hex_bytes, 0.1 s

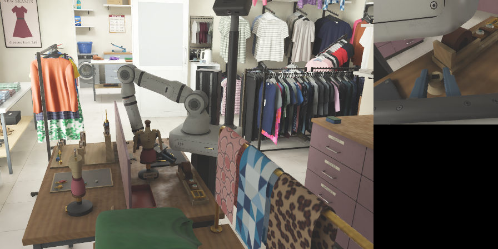R -64 720 1691, 83 43 -35, -38 0 -92, 25. Base. Camera 786, 1 29 96, 100 -2 0

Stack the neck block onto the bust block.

8098007FC800800800FEF800800800
